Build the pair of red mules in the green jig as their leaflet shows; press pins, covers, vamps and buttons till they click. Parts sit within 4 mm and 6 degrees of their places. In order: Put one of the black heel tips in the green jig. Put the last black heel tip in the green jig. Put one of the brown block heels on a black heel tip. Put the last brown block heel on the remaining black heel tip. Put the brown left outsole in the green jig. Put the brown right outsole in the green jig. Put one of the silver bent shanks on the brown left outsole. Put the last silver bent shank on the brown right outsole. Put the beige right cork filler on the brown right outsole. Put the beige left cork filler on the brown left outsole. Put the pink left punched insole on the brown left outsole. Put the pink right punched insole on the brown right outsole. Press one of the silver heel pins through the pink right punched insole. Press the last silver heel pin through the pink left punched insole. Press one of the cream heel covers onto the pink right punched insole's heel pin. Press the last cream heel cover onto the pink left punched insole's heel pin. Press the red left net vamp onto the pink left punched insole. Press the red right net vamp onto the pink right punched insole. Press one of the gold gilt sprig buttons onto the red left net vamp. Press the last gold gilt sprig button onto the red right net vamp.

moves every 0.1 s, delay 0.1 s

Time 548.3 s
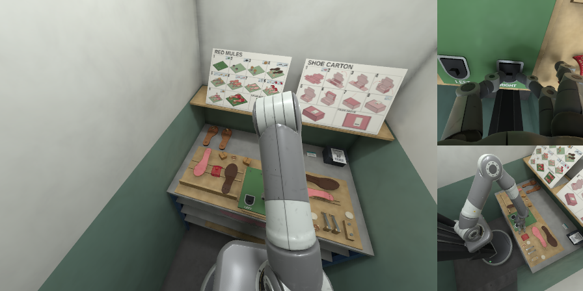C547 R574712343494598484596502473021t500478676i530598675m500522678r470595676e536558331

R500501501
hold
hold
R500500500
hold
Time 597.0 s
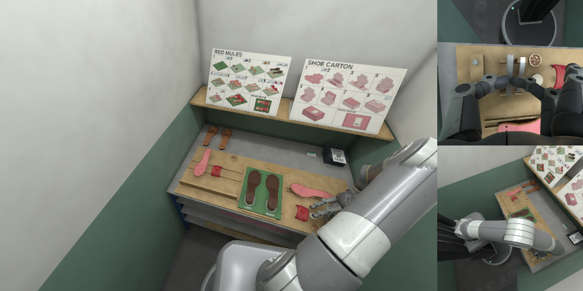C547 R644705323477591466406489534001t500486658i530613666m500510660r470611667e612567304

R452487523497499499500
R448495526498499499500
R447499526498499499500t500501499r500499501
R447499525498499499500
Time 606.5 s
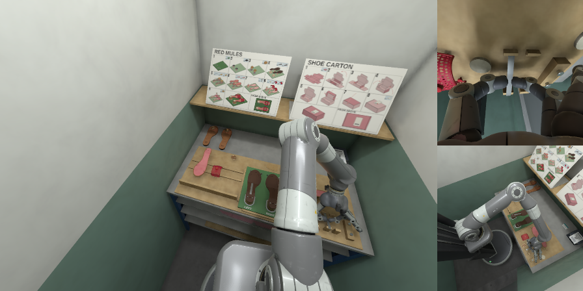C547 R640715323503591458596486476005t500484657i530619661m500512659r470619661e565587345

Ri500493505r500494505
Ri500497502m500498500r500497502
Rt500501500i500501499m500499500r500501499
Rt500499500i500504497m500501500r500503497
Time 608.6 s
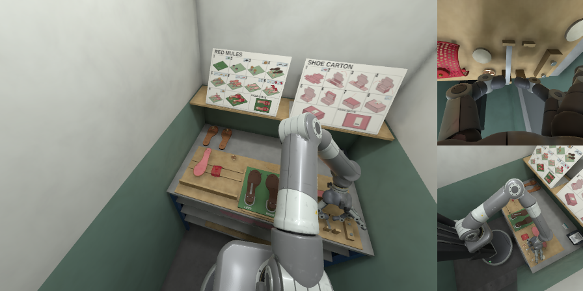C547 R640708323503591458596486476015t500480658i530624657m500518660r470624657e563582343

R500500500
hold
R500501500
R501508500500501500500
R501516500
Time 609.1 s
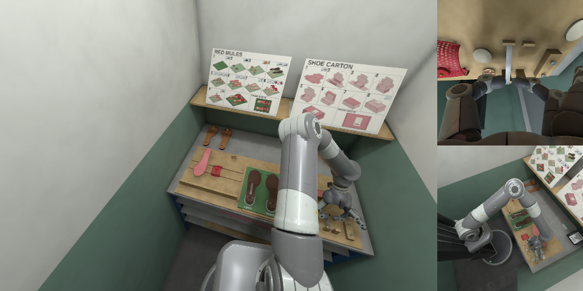C547 R640709323502591458596486475015t500480658i530625657m500518660r470624657e564583343

R501517500
R500513500
R500507499
hold
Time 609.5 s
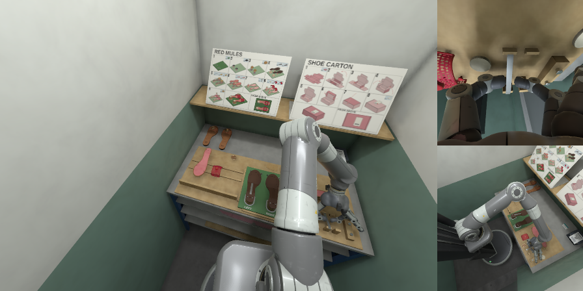C547 R640715323502591458596486475015t500480658i530624657m500518660r470624657e565587344

hold
Rt500505500m500496500
hold
Rt500505500m500495501
Rt500504500m500495500
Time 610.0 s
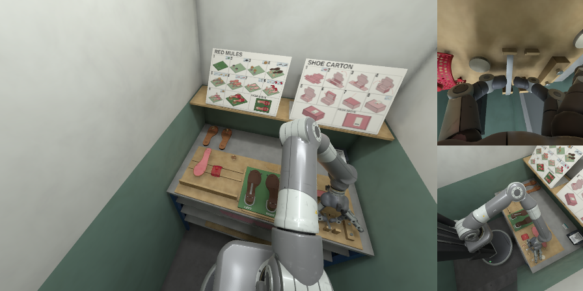C547 R640715323502591458596486475008t500483658i530624657m500515660r470624657e565586344

Rt500504500m500495500
Rt500499500m500499500
Rt500500498i500497503m500497498r500497502
Ri500494505r500493505
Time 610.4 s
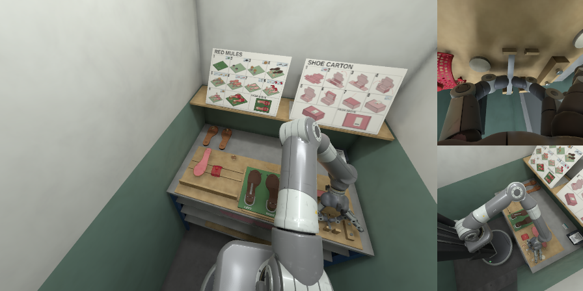C547 R640715323502591458596486475004t500485658i530624657m500512660r470623658e565586344

Rt500502499i500493506m500496498r500493506
Ri500492506m500497499
Ri500493505r500495504
Ri500494504r500494504
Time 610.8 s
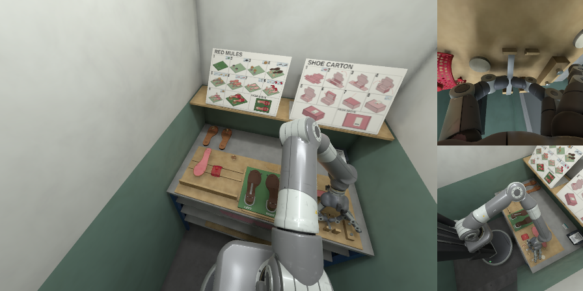C547 R640715323502591458596486475003t500485657i530615665m500511660r470616664e565586344

Ri500496503
R500500500r500497502
R500497500e497501501
R500492501
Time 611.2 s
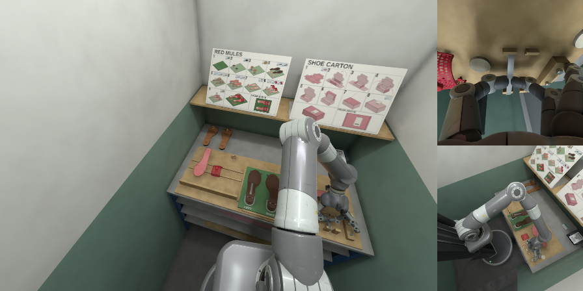C547 R640714323502591458596486475001t500486657i530611667m500511660r470611667e564586345

R496484502
R490479505500501501500
R477480514500501502500
R464485522499501503500
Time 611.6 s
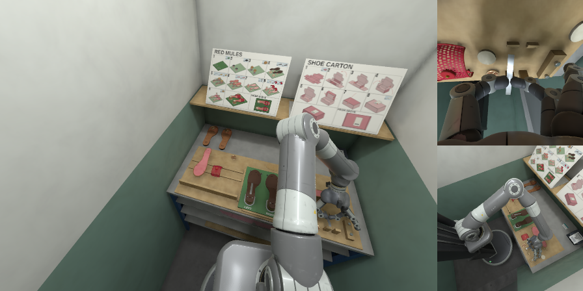C547 R635706326501591459596488474001t500486657i530611668m500510660r470611667e559580343

R455492527499501504500
R452497528500501504500
R451499528500501504500
R450499529499501505500
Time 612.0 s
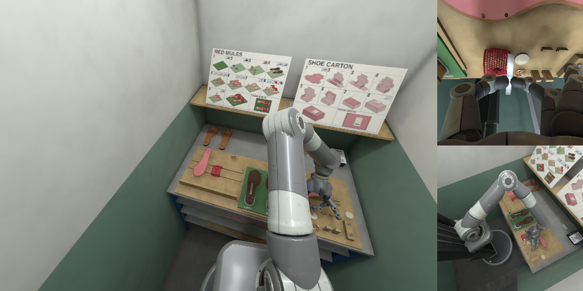C547 R614704338495591458596492473001t500486657i530611668m500510660r470611667e546577343

R450499530499501505500
R452499529500501504500e476500499
R453499527500501504500
R456501525500501504500
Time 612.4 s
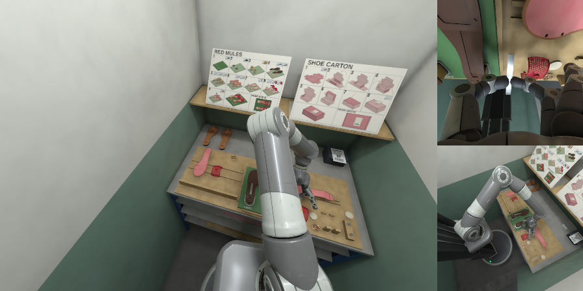C547 R592703351490590458596498472001t500486657i530611668m500510660r470611667e535576342

R464505521500501504500
R473510516500501503500
R484512510
R493511504
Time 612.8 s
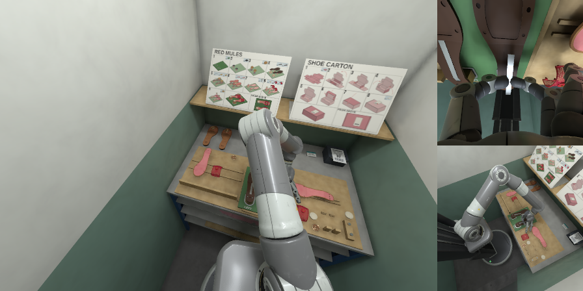C547 R579707358486589457596501471001t500486657i530611668m500510660r470611667e531579343

R498507501501500501500
hold
hold
hold
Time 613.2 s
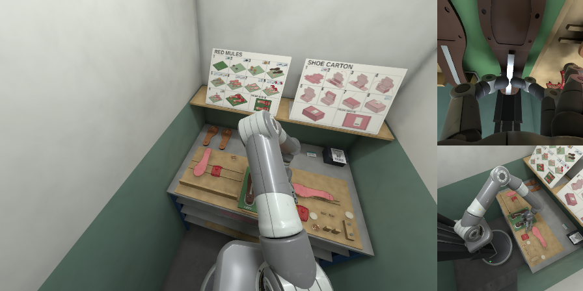C547 R578709359485590458596502471001t500486657i530611668m500510660r470611667e531580343

R501504500500500501500
R502507500
R501507500499500501500
R500505500
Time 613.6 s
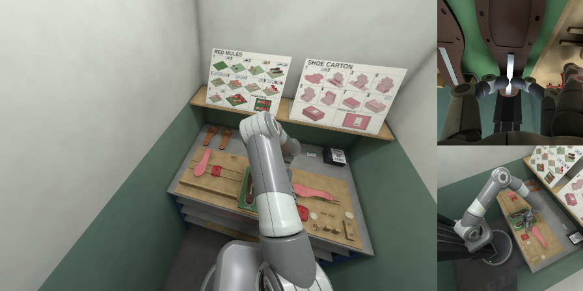C547 R579711359484589457596503471001t500486657i530611668m500510660r470611667e533582344

R500503500
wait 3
Rt500501500m500499500
Rt500499500m500501500
Rt500497500m500502500
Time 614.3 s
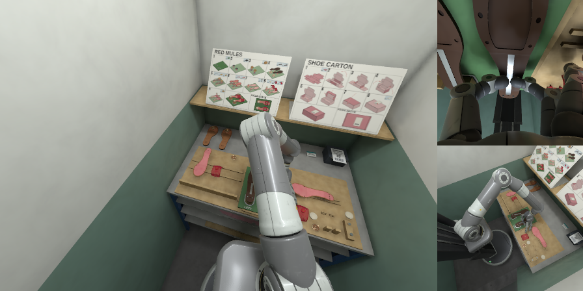C547 R579712359484589457596503471001t500486658i530611668m500510660r470611667e533582344

Rt500496500m500504500
Rt500495500m500505500
Rt500496500i500507495m500505500r500506495
Ri500510493m500504500r500510493
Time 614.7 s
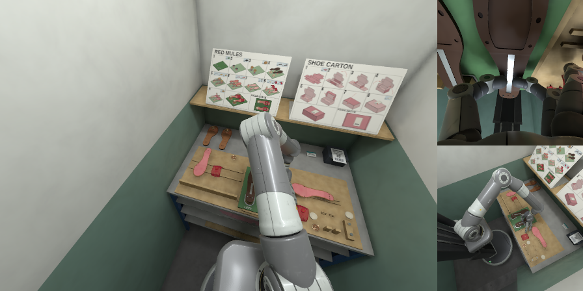C547 R579712359484589457596503471010t500482658i530611668m500515660r470611667e533582344

Ri500510492r500510493
Ri500507494r500507494
Rr500503497
Ri500505496r500502498
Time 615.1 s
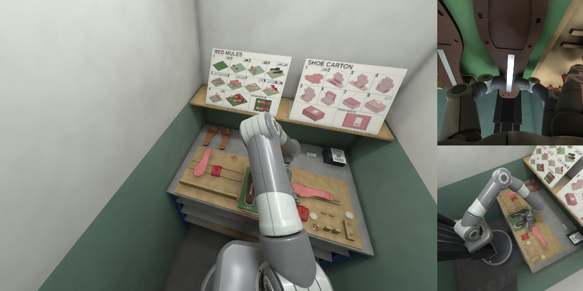C547 R579712359484589457596503471014t500480657i530620661m500518660r470620661e533582344

Rr500505496
hold
Rr500503497
R500499500
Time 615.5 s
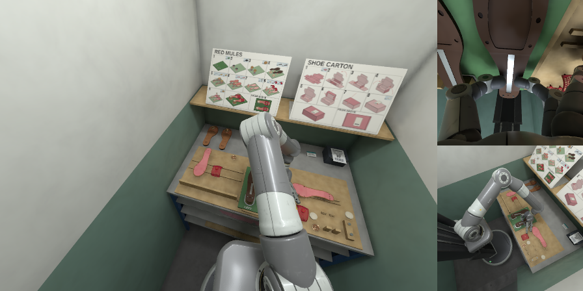C547 R579712359484589457596503471015t500480658i530624657m500518660r470624657e533582344

R500494500
R500488500
R500483500
R500481500
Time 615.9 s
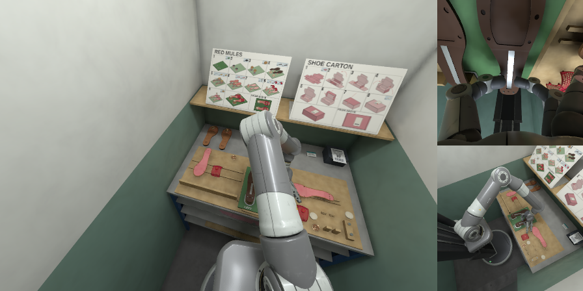C547 R579707359484589458596503471015t500480658i530625657m500518660r470624657e533579343

R501485500
R500490500
R500495500
hold
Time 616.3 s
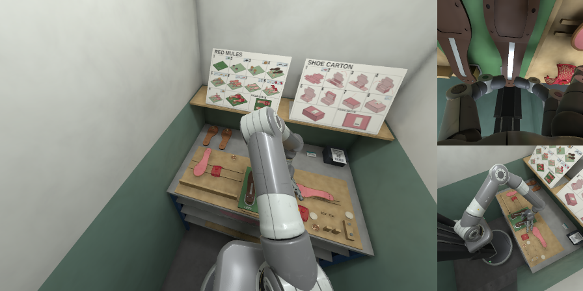C547 R579702359484589458596503471015t500480658i530625657m500518660r470624657e532576341

hold
Rt500500501m500501501
Rt500492509i500495504m500509508r500496504
Rt500472519i500485512m500531519r500485512
Rt500446520i500475517m500549519r500474518
